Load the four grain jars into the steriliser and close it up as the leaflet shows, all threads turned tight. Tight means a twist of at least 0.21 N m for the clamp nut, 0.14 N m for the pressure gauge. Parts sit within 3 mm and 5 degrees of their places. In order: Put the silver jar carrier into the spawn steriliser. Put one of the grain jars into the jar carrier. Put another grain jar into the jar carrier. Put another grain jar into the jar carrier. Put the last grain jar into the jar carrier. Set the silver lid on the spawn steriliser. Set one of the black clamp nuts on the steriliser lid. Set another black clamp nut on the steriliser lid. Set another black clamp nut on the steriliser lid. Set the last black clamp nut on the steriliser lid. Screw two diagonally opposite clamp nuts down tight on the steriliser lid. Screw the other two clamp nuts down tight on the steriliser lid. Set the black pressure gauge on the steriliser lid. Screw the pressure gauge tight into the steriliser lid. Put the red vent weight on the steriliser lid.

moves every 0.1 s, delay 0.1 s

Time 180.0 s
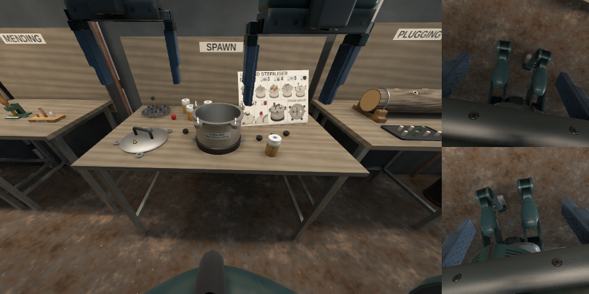C537 R527523304500600501600500504110e592483270 L467519317500600501600500506110e416480264

hold
R500497500 L500497500
R500490500e500491500 L500490500e500491500
R500482500e500482500 L500482500e500482500
R500477500e500477500 L500477500e500477500
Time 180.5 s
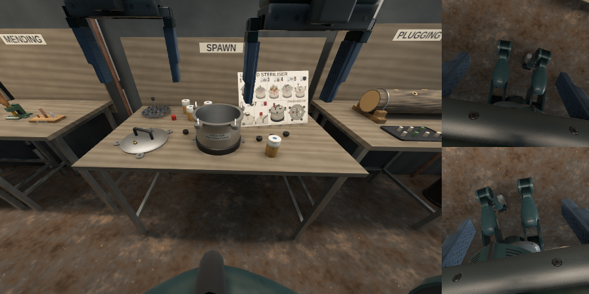C537 R527522304500600501600500504110e592484270 L467518317500600501600500506110e416481264

R500477500e500478500 L500477500e500478500
R500481500e500479500 L500481500e499479500
R500489500e501486500 L500489500e499486500
R500497500 L500497500
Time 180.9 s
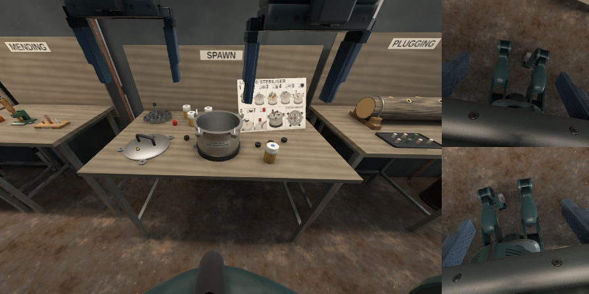C537 R527523304500600501600500504110e592484270 L467519317500600501600500506110e416481264

hold
hold
hold
B501500499
B506503494
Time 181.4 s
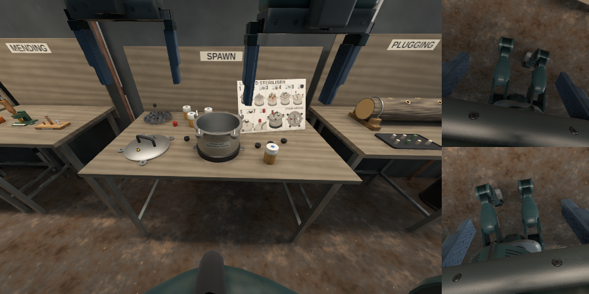C537 R527523304500600501600500504110e592483270 L467519317500600501600500506110e416480264

B514507484
B524512473
B534516462
B543520453
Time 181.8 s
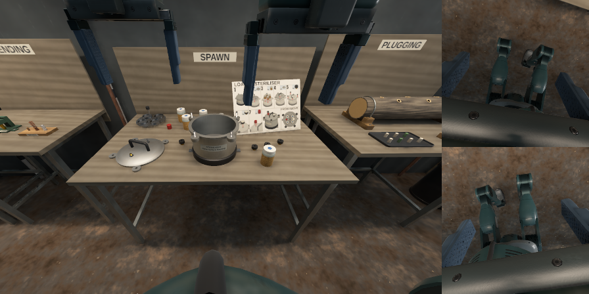C537 R527523304500600501600500504110e592483270 L467519317500600501600500506110e417480261

B551523445
B556525439
B560526435
B562527432
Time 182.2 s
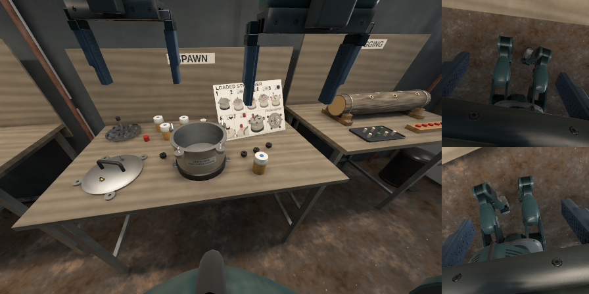C537 R527523304500600501600500504110e593483269 L467519317500600501600500506110e417480259

B563527431
B562527432
B559526435
B554524441
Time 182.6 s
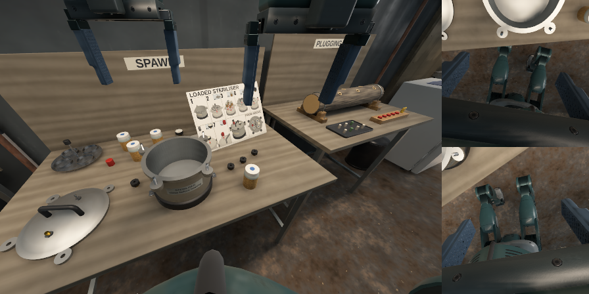C537 R527523304500600501600500504110e593483269 L467519317500600500600500506110e417480259

B548521447
B542519454
B533515463
B523511474
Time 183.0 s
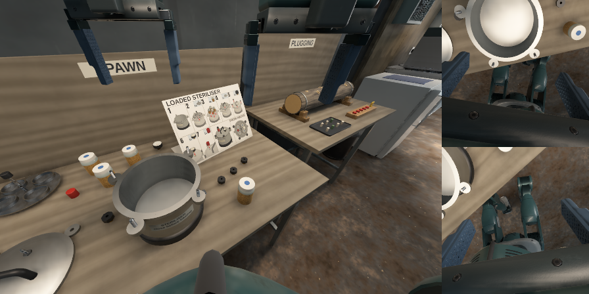C537 R527523304500600501600500504110e593483269 L467519317500600500600500506110e417480260

B513507485
hold
hold
hold
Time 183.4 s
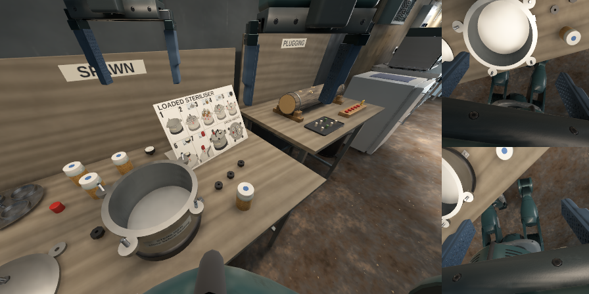C537 R527523304500600501600500504110e592483270 L467519317500600500600500506110e416480264

hold
hold
L485507500501491500497
L468514499501481500493e473508491
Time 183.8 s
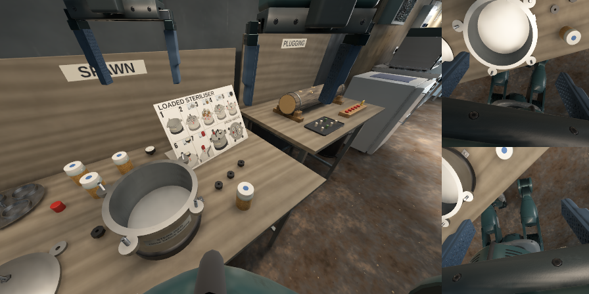C537 R527523304500600501600500504110e592483270 L466519317500600501600500507109e416480264

L453520499502472500500e460517491
L447523500502468499495e455524490
L444525500502466499500e454530489
L443526500502465499496e457532486
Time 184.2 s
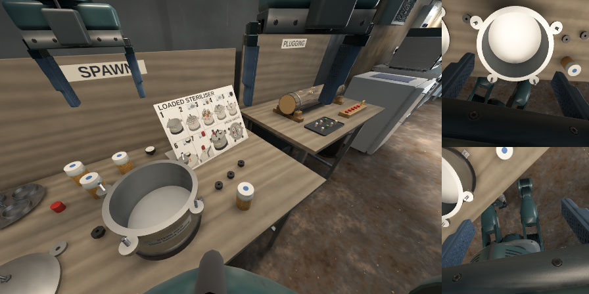C537 R527523304500600501600500504110e592483270 L446528317500600503588498547098e401487259

L443526500502465499500e462532484
L444525499502465499495e465534483
L444524499502466499500e468535483
L443525500502466498496e471537482
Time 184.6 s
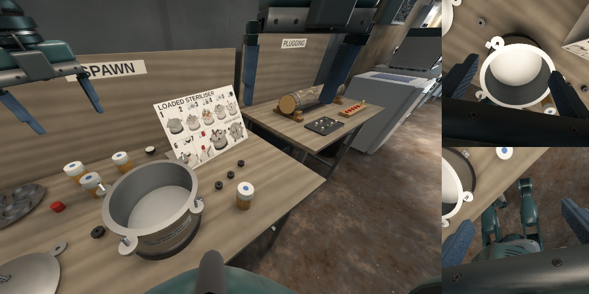C537 R527523304500600501600500504110e592483270 L422539317500600507554494584089e384501253

L443525500503465498500e476536481
L444525499503465498495e479537482
L444525499502466497500
L443525500502466497496
